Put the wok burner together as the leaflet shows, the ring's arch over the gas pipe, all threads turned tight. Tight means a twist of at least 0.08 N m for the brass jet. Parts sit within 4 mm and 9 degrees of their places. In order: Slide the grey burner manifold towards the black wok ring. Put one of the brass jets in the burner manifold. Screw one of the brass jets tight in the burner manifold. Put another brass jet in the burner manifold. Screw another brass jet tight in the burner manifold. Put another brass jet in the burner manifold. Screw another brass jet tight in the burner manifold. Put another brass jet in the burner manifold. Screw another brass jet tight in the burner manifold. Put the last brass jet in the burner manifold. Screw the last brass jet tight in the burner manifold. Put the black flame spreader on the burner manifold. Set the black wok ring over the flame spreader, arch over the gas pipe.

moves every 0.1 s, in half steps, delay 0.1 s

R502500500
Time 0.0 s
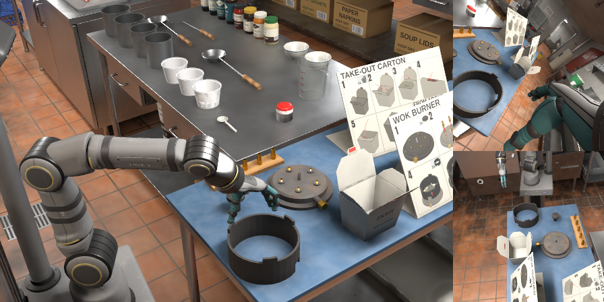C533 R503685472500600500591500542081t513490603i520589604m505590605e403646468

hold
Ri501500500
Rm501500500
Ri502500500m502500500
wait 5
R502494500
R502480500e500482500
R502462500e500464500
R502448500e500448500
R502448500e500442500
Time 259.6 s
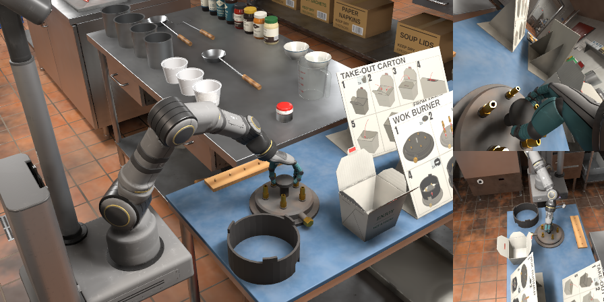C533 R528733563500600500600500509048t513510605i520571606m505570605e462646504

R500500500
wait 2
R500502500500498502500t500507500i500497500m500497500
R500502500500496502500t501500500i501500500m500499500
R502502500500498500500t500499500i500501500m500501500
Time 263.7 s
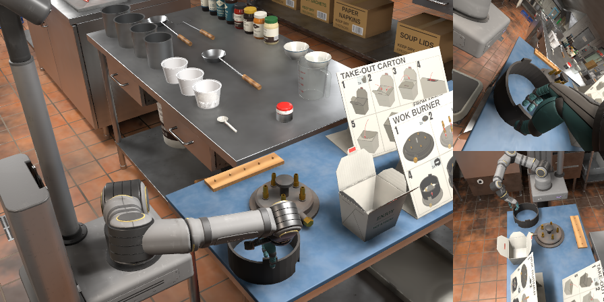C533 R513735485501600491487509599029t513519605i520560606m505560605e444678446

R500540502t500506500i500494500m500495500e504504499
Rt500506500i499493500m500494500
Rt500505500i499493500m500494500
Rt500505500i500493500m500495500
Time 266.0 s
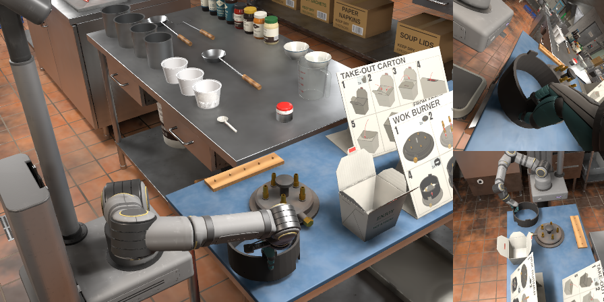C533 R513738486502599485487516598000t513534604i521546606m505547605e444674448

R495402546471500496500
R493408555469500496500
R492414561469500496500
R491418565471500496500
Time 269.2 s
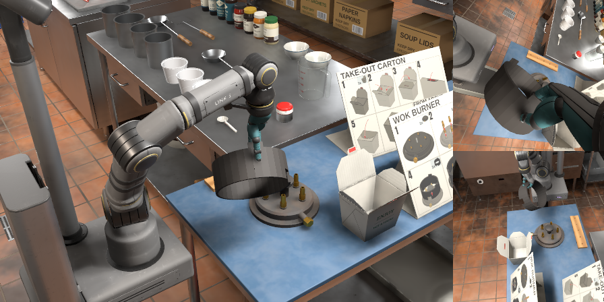C533 R507676514502584447499554584000t510534604i521545605m506547606e445644479

R512482614508552500500
R532490612508552500500
R550492610508548498500
R566492609508546498500
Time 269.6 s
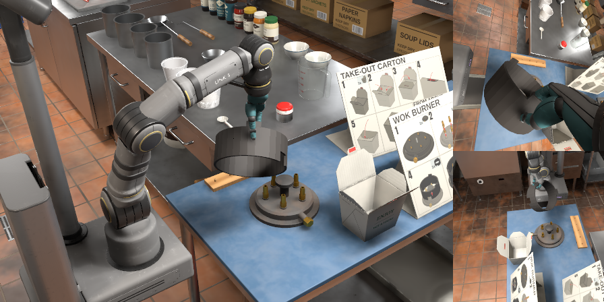C533 R507673531488585448520553582000t510534604i521545605m506547606e447641491

R576496609508542498500
R582504609508540498500
R584518607508536498500
R583536601506532499500
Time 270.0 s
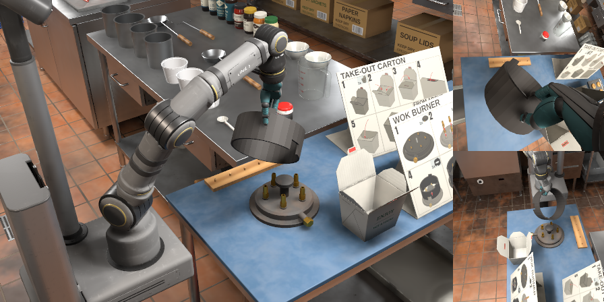C533 R516673547476585453539552576000t510534604i521545605m506547606e463646502

R572560589505526497500
R560582573505520497500
R544594552505514497500
R529592533
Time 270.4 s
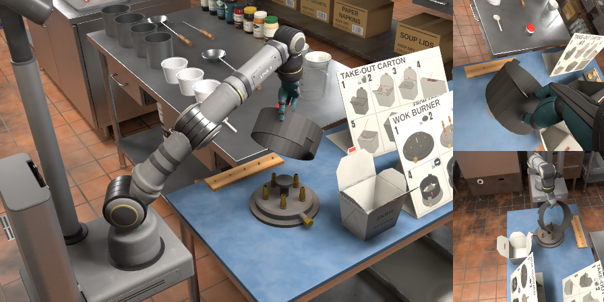C533 R528681562469585458550552569000t510534604i521545605m506547606e475657516

R516580517
R508562507507502496500
R504544501
R502528500
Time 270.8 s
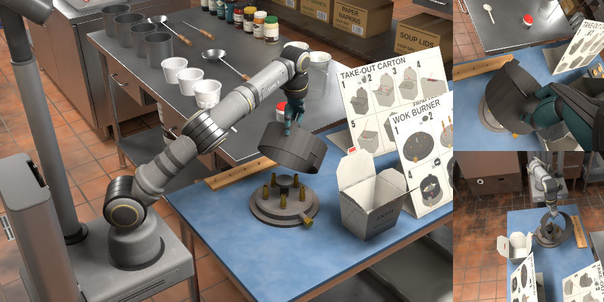C533 R531696566467585459553553567000t510534604i521545605m506547606e478661515

R502512500
R500500500505500497500
hold
R500488500
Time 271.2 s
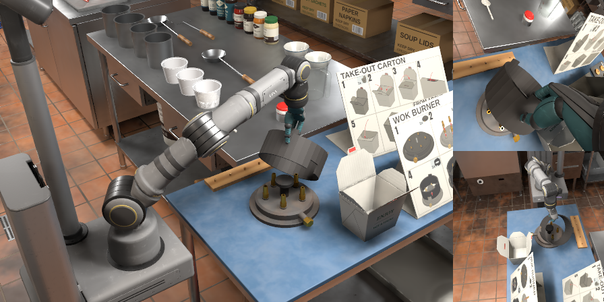C533 R531701566468585459553552567000t510534604i521545605m506547606e478661513

hold
hold
hold
hold
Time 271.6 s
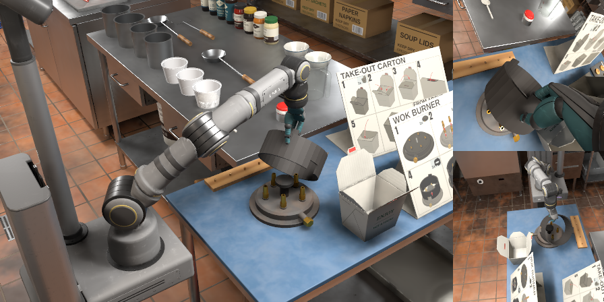C533 R531701566468585459553552567000t510534604i521545605m506547606e478661513

hold
R502494500
R504500499507504496500
R506508499507508496500
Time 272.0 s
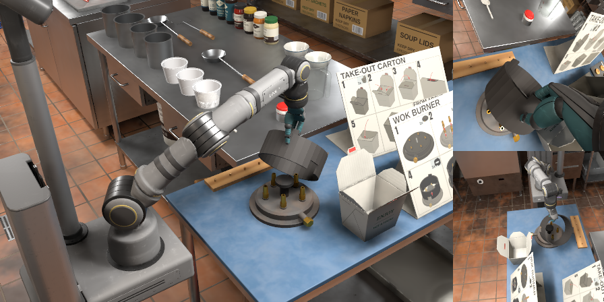C533 R531701566468585459553552567000t510534604i521545605m506547606e478661513

R510512498507512496500
R510518498507510496500
R508520498507508496500
R504516499e497494486
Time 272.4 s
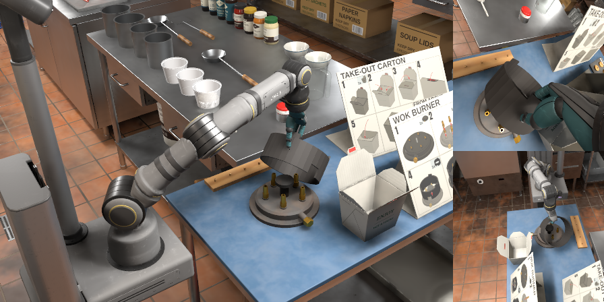C533 R532705566466586461556552564000t510534604i521545605m506547606e479661512

R502510500e495494487
R499502496e490490484
R494498493509500496500e489484476
R489498486513498493500e482474461
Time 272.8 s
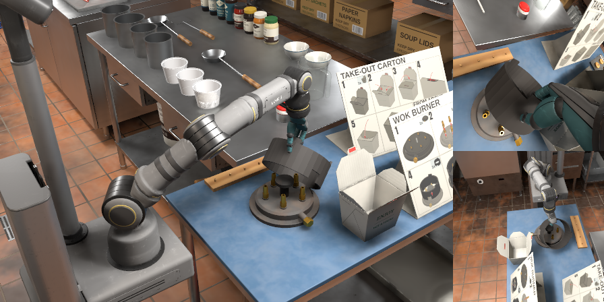C533 R533708566466586462558551564000t510534604i521545605m506547606e479661511

R483502477514498491500
R474512465519494486500
R465520452521492483500
R458530446524492481500
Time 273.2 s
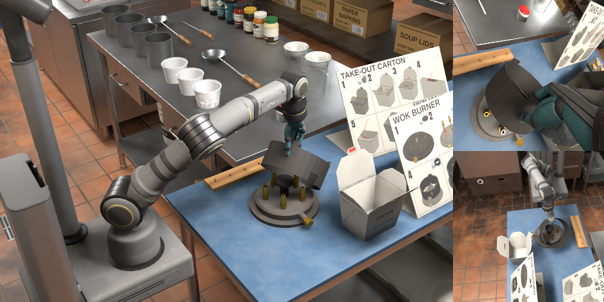C533 R531710563469589466559546567000t510534604i521545605m506547606e476657505

R455536442524490481500
R455546442526490480500
R457552444527490482500
R460556445527490482500
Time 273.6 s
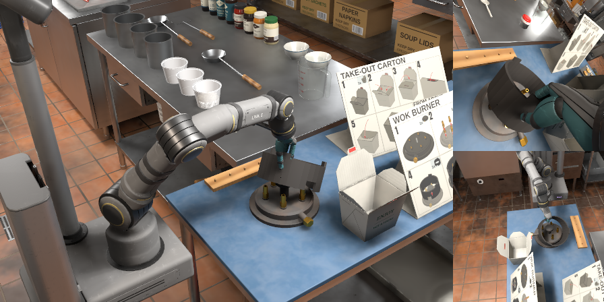C533 R525716556480595476559531574000t511535603i522546606m506548606e466650492

R463560451525490482500
R466562454525490482500t506529484i494481491
R469564460525490482500
R475562467523490485500
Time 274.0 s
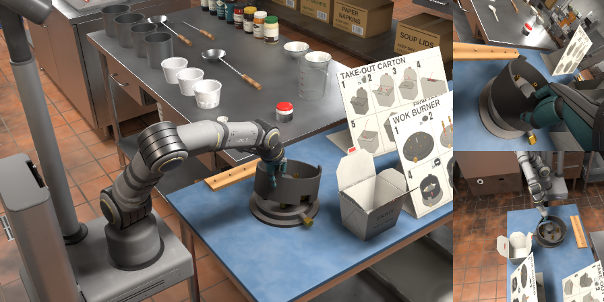C533 R520726548491599488558515580000t511535604i521546606m506548606e458648481

R480556472522490487500
R486544481516492490500
R489532486513494493500
R492518491
